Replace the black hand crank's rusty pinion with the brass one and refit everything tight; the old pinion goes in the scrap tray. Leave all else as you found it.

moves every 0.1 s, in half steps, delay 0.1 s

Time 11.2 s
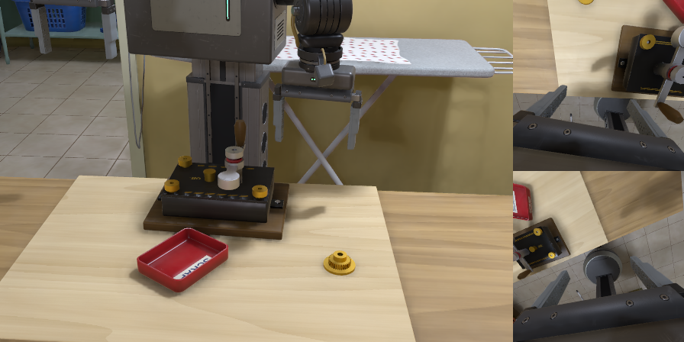C527 R424567485500600500403500525110e402477549 L523599469500600500403500524110e572512501

hold
B505500500
B518500500
B532500500
B538500500
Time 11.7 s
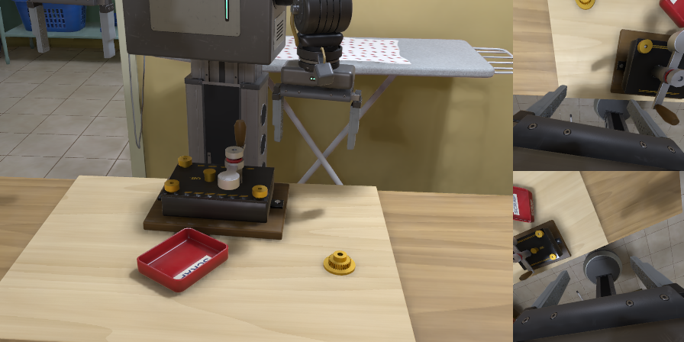C527 R424566482500600499403500524110e401477546 L522598466500600499403500524110e572512498

B531500500
B516500500
L503492513
hold
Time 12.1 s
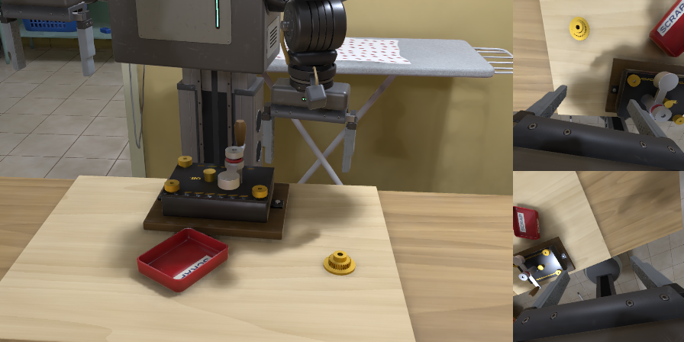C527 R420568466500600501403500525110e398477533 L519601450500600501403500524110e568512486

hold
hold
hold
hold
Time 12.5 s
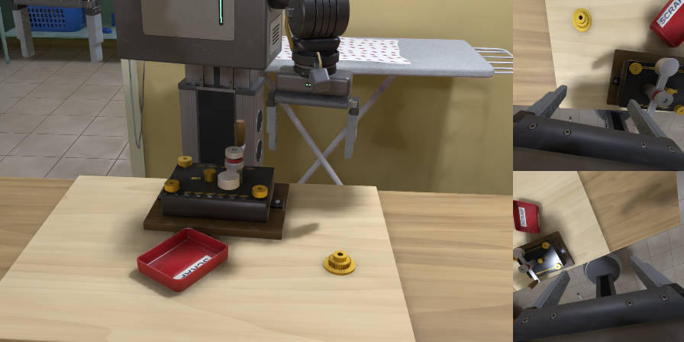C527 R421565473500600499403500524110e398477534 L520598456500600499403500524110e569512487

hold
hold
hold
R493498513500506500500 L499488506
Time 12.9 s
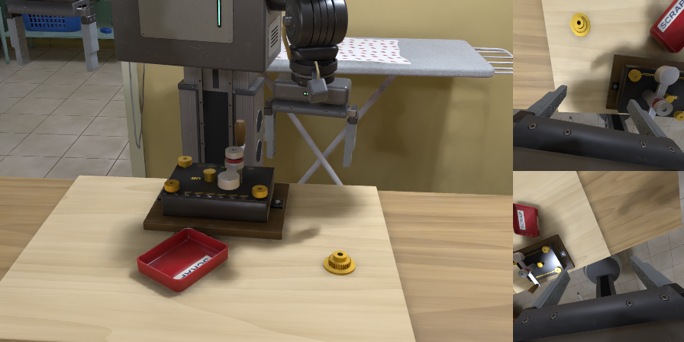C527 R421567470500600500403500524110e398477533 L520599454500600500403500524110e568512486

R481504512500516500500 L495484497500504500460
R467504527500528500500 L489482495500522500460
R455500545500538500500 L487482501500544500460
R447496560500546500500e428490528 L486480507500574500460
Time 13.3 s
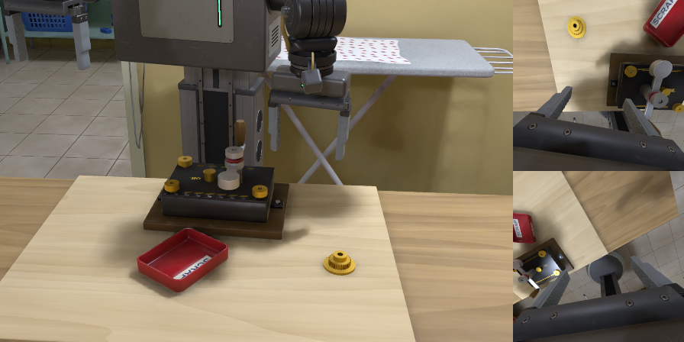C527 R417567473500600500406500535110e394476536 L519597454500600500405500531093e568511487

R445498561500550500500e412500527 L484482509500598500460
R443500559500550500500e404508525 L483486504500610500474
R444502555502550500500e406514525 L483488502500614500500
R447500553502548500500e410520526 L481488502500618500500
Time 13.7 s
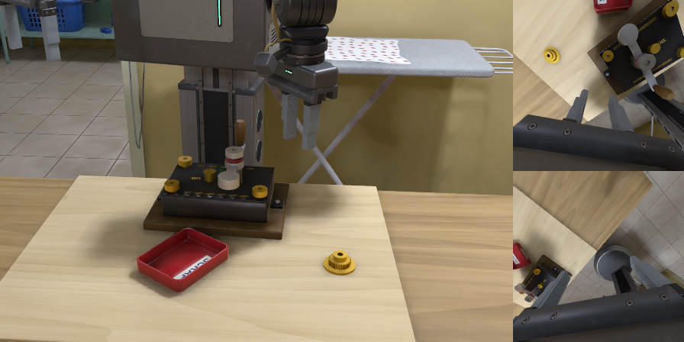C527 R404567487500600500428500569110e376475542 L515593455500600500453500588038e565507488

R451500550500542500500e424518527 L483488504500618500500e478476505
R464500539500530500500e447512525 L482490506500616500500e478476505
R478500526500518500500e468508515 L480490506500616500500e481480504
Re484506507 L483492502500618500500
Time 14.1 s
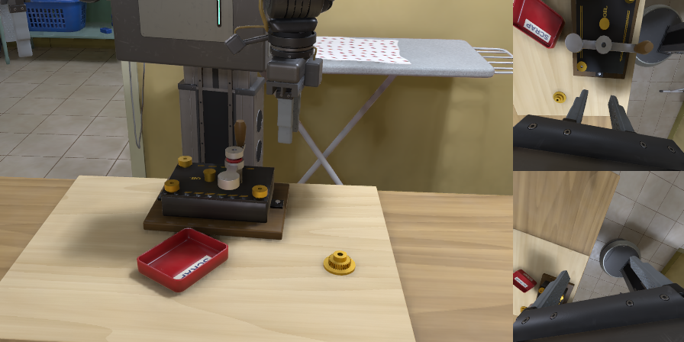C527 R394567497500600499450501586110e360479548 L511590456500600500537500593038e561502488

R500500502500502500500 L483492502500616500500e488498497
L481492504500616500500e491500496
L481494504500616500500e485490501
L478494505500616502500
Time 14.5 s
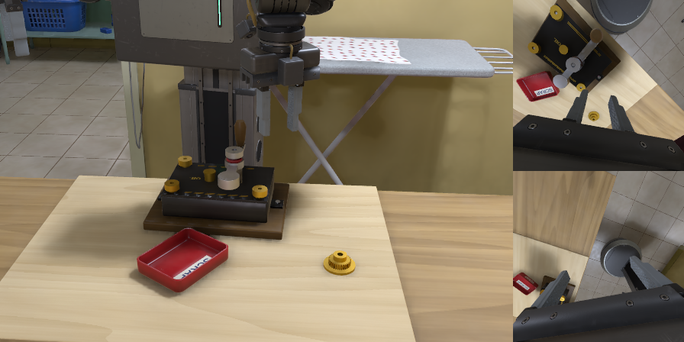C527 R394567497500600499452501588110e357479549 L508589456500600500591500541038e557500488

L480492506500616502500e490498498
L481492504498616501500e491498496
R500500498 L481496504498616500500e484490500
L480496506500616500500e479488501
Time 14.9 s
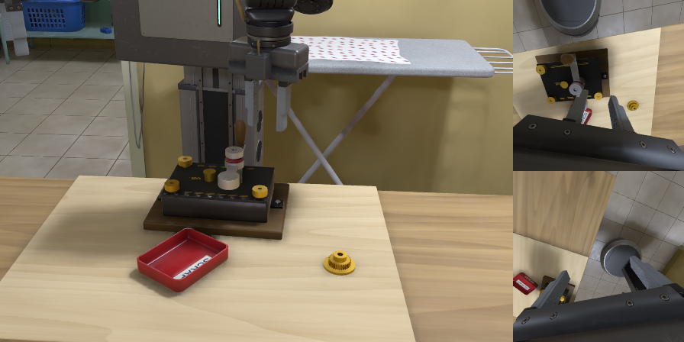C527 R394567497500600499452501587110e357479549 L503587457500600499585500447038e555499488

L478494505500616500500e487502495
L478494505500616500500
L479498503500618500500
L481500504500616500500
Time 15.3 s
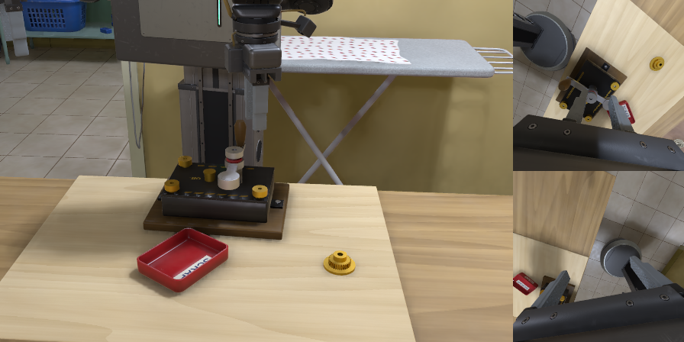C527 R394567497500600499452501587110e357479548 L498586458500600500525500403038e551498487

L480500506500618500500e484500496
L478500505502616500500
L478502505502612500500
L481504504500600500500
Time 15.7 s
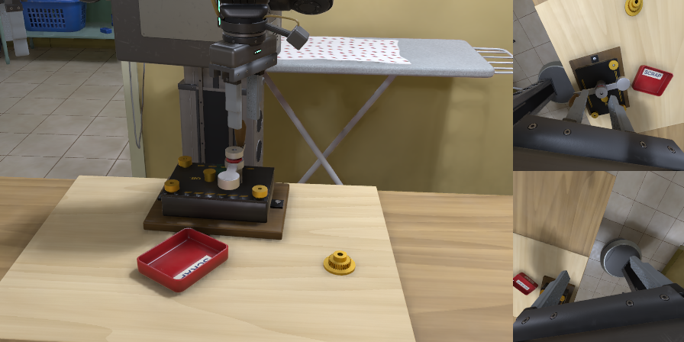C527 R394567497500600499452501587110e357479549 L493586459500600501435500424038e547497487

L483508504500582500500
L487516503500550500500
L493522503500522500500
L498528500
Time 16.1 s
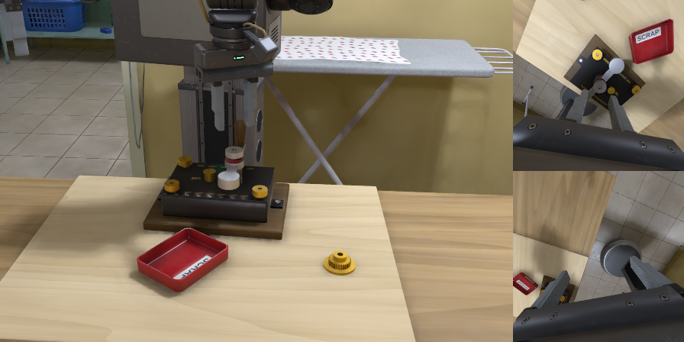C527 R394567497500600499452501587110e357479549 L490588460500600501407500464038e542496487

L500528500
L500518500500500502500
hold
hold
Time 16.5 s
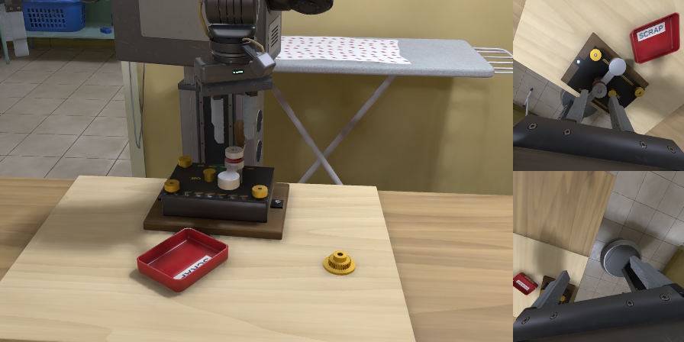C527 R394567497500600499452501587110e357479549 L490594460500600501406500467038e542499484

hold
hold
hold
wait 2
L499506496500512500500
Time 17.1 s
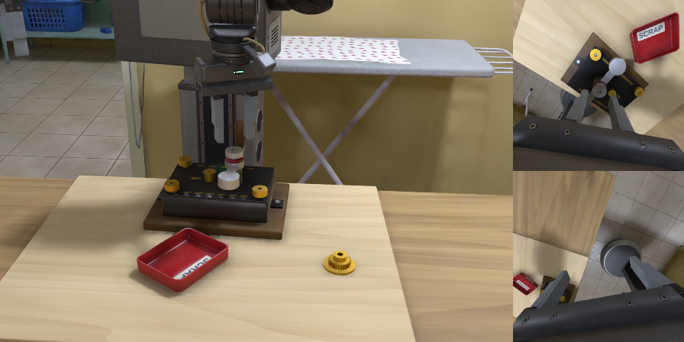C527 R394567497500600499452501587110e357479549 L490594460500600501406500467038e542499484

L499514494500524500500
L499520494500530500500
L501522496500528500500
L500524500500518500500
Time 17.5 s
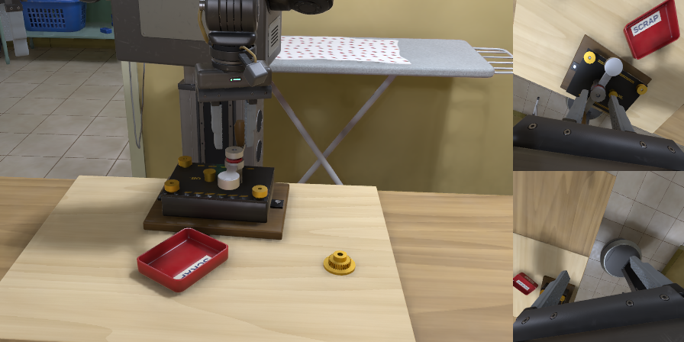C527 R394567497500600499452501587110e357479549 L490597459500600501401500484038e542500484

L500522502
L500514500
hold
hold
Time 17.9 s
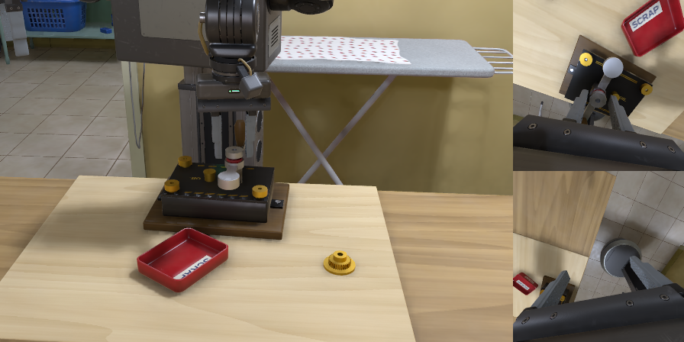C527 R394567497500600499452501587110e357479549 L490601459500600501401500489038e541503482

L500500502500500500462
hold
hold
hold
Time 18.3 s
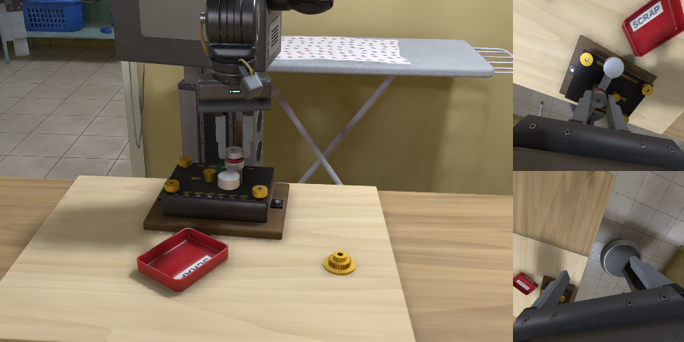C527 R394567497500600499451501587110e357479549 L490601459500600501401500489027e541503482

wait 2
L500498500500452500500e500500500
L500498500500406500500
L500498500500390500500
L498498500500386500500
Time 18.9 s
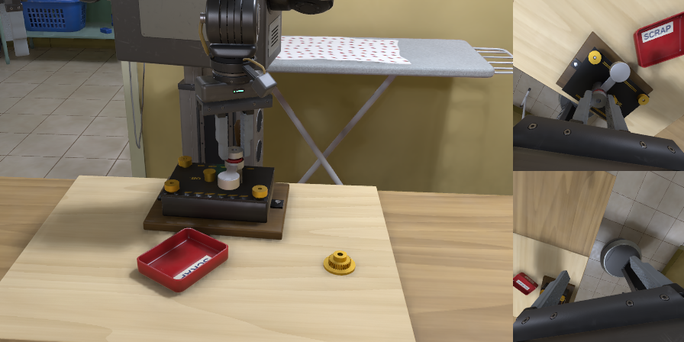C527 R394567497500600499452501587110e357479549 L490601459500600501410500456026e541503482

L498498500500384500500
L498498500500386500500e505512495
L498498500500386500500
L498498500500386500500
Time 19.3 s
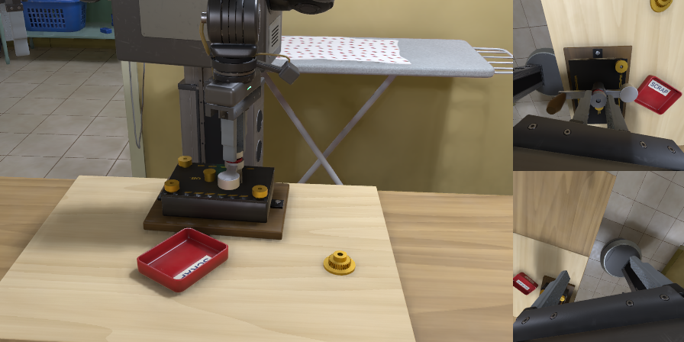C527 R394567497500600499452501587110e357479549 L490601459499600500473500404026e544507480

L498498500500386500500
L498500500500386500500e501510496
L498500500500386500500
L498498500500386500500
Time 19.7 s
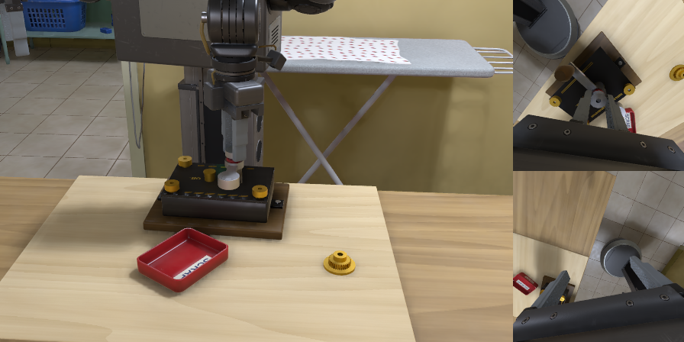C527 R394567497500600499452501587110e357479549 L490600459499600500554500416026e545510479

L498498500500386500500
L498498500500386500500e499504498
L499500498500386500500e493488503
L499500498500386500500
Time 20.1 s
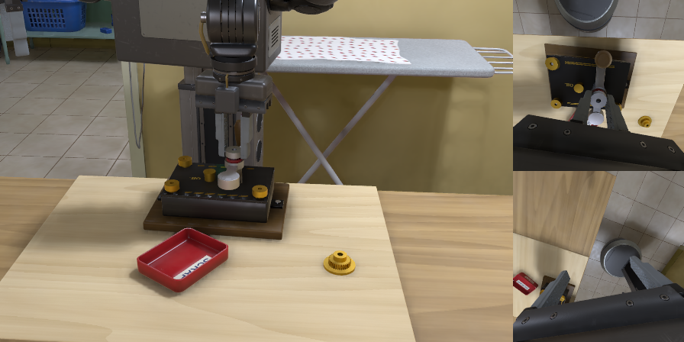C527 R394567497500600499452501587110e357479549 L490600459500600499599500485026e545512478

L499500498500386500500
L499500498500386500500e495494503
L499500498500386500500e495486505
L500500498500386500500
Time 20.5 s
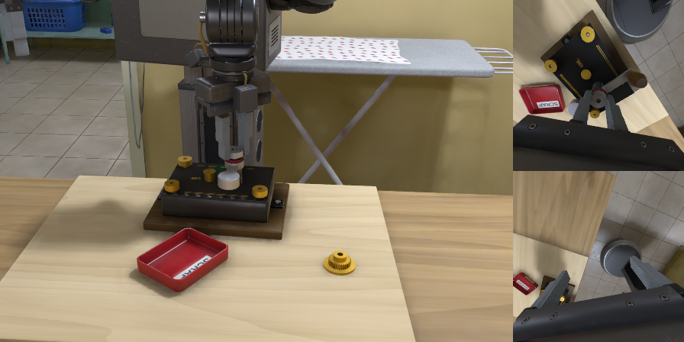C527 R394567497500600499452501587110e357479548 L490600459500600500576500565026e545512478

L500500498500384500500e500504498
L500500498500386500500e495492503
L500500498500386500500
L500500498500386500500e500506498
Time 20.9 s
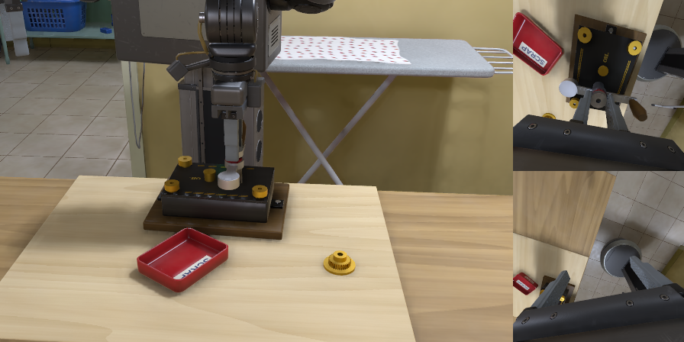C527 R394567497500600499452501587110e357479548 L490600459500600500502500600026e544511478

L500500500500386500500e498496501
L500500500500386500500e497492503
L500500500500386500500
L500500500500394500500
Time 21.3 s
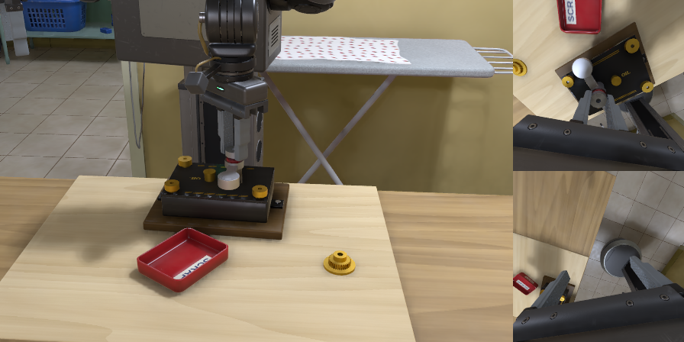C527 R394567497500600499452501587110e357479549 L490600459500600500426500568026e544511478

L500500500500432500500
hold
L500500500500496500500
hold
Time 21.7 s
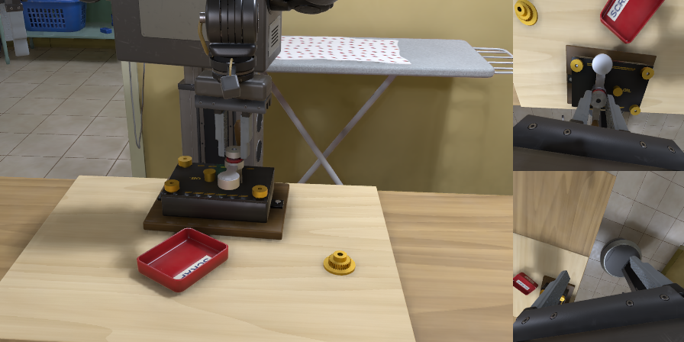C527 R394567497500600499452501587110e357479549 L490600459500600500403500523026e545513478

hold
L500500500500500500510
L500500500500500500509
hold
hold
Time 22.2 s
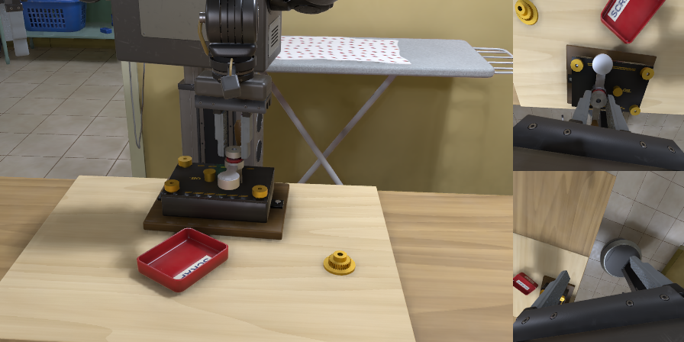C527 R394567497500600499452501587110e357479549 L490600459500600500403500523034e545513478

L500500500500508500500
L500500500500548500500e493486504
L500498500500590500500
L500498502500610500500
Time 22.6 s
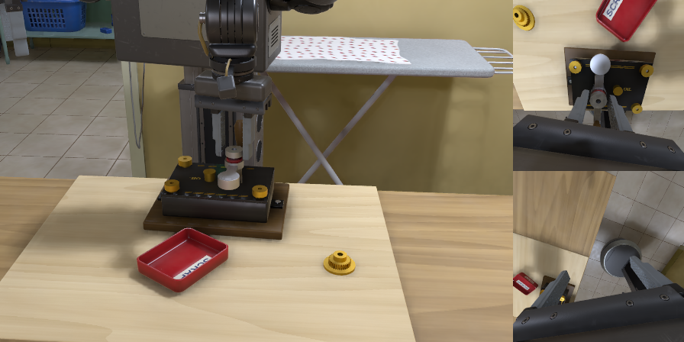C527 R394567497500600499452501587110e357479549 L490600459500600500407500537035e545512478

L500500502500614500500
L500500500500614500500e492482506
L500500498500614500500
L500500500500614500500
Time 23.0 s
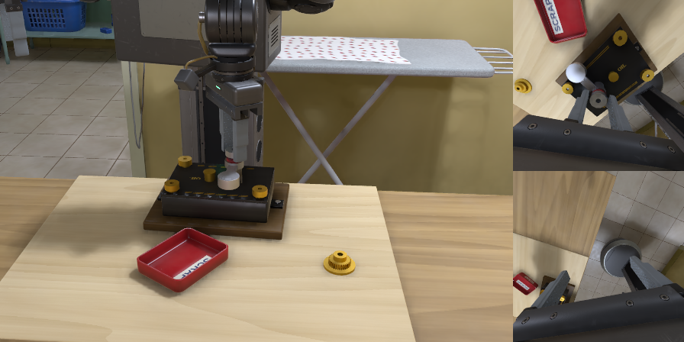C527 R394567497500600499452501587110e357479548 L490600459500600500454500589035e544509479

L500500500500614500500e494484507
L500498500500616500500
L500498500500614500500
L500500502500614500500
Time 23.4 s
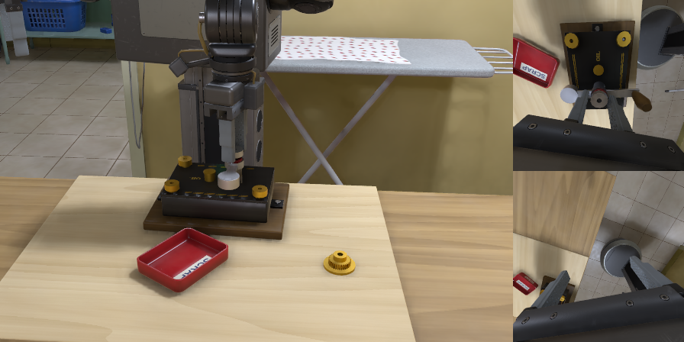C527 R394567497500600499452501587110e357479548 L490600459501600500547500589035e542506480

L500500502500614500500e502500500
L500500500500614500500
L500500500500612500500
L500500500500612500500e504504499
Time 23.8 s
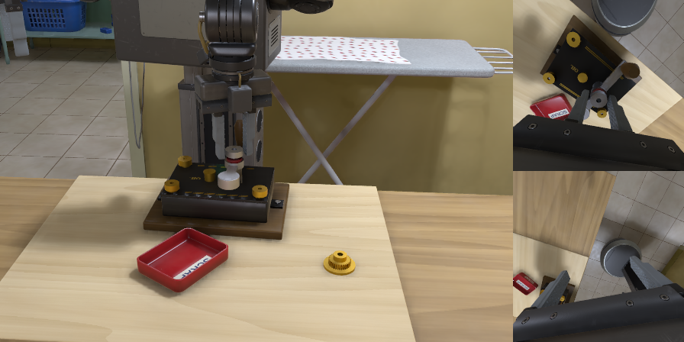C527 R394567497500600499452501587110e357479548 L490600459500600500597500523035e542505481

L500500500500614500500
L500500500500614500500
L500500500500614500500e502500500
L500500500500616500500
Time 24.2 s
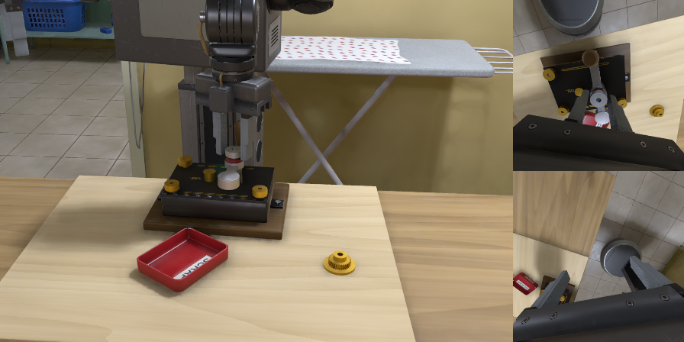C527 R394567497500600499452501587110e357479548 L490600459500600500582500443035e542505481

L500500500500614500500
L500498500500614500500e504504499
L500498502500614500500
L500500500502614500500
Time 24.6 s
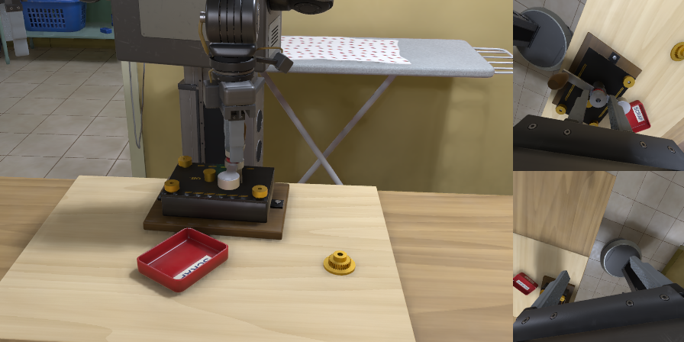C527 R394567497500600499452501587110e357479549 L490600459500600500511500401035e542505481

L500500500502614500500
L500500500500614500500e503506497
L500500500500614500500
L500500500500616500500
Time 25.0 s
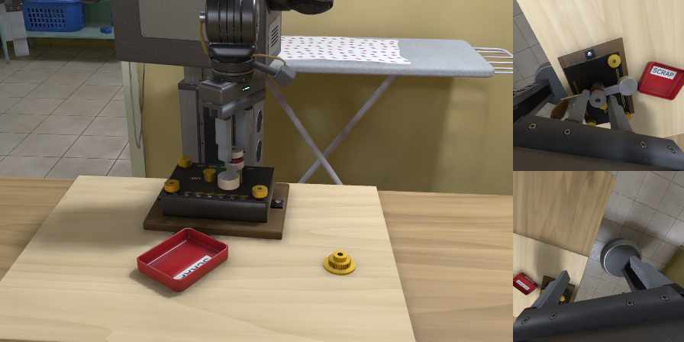C527 R394567497500600499452501587110e357479549 L490600459500600501441500419035e542505481

L500500500500606500465
L500498502500566500500
L500498500500524500500
hold
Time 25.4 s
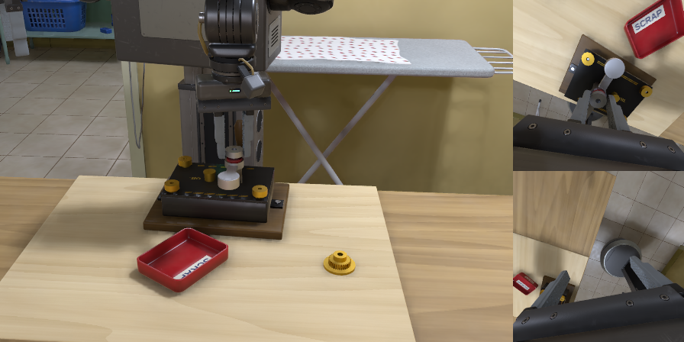C527 R394567497500600499451501587110e357479549 L490600459501600500401501487028e541503482

L500498500500492502500
L500498500500452502500
L500498500500410500500
L498498500500390500500e507510496
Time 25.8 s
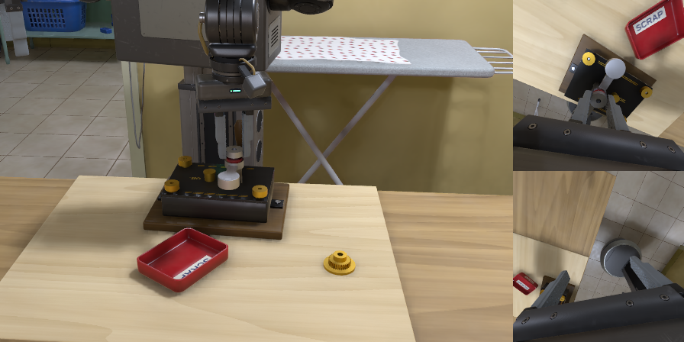C527 R394567497500600499452501587110e357479549 L490600459500600501403500475028e542504481

L498498500500386500500
L498498500500386500500
L498498500500386500500
L498498500500386500500e507512496
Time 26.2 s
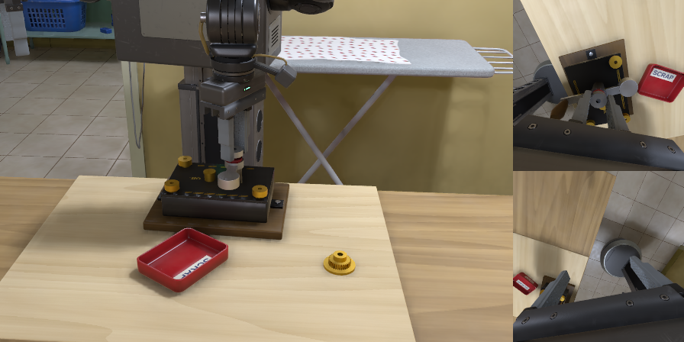C527 R394567497500600499452501587110e357479549 L490600459500600501453500412028e543507480

L498498500500386500500
L498498500500386500500
L498498500500386500500
L498498500500386500500e501508496
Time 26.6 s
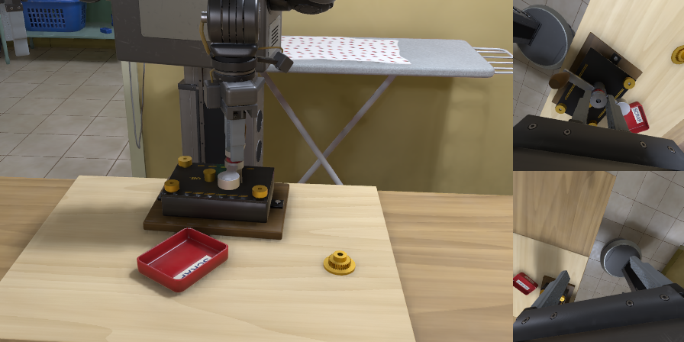C527 R394567497500600499452501587110e357479549 L490600459499600500535500406028e545511479

L499498498500384500500
L499498498500386500500e495492503
L499498498500386500500
L499498498500386500500e496502499
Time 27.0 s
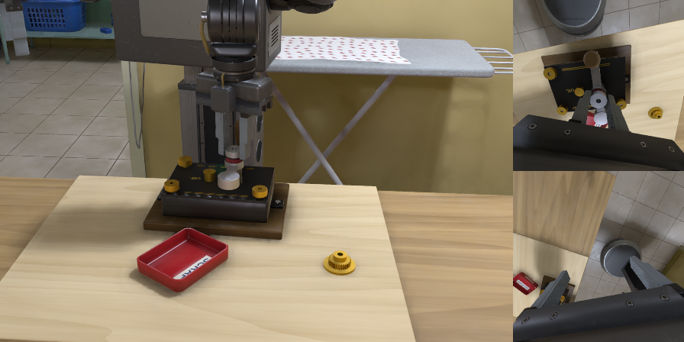C527 R394567497500600499452501587110e357479548 L490600459499600500593500464028e545512478

L499498498500386498500e496500499
L499498498500386498500e493490503
L500498498500386498500
L500498498500386498500e499504498
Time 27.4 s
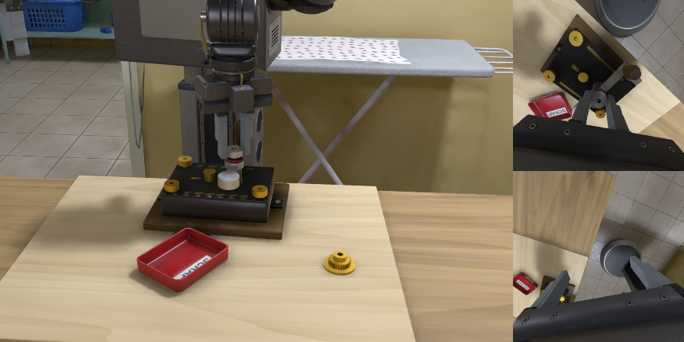C527 R394567497500600499452501587110e357479549 L490600459500600499588501547028e545511478

L500498498500386500500e493492503
L500498498500386500500e493486504
L500498498500386500500
L500498498502384500500e501508496
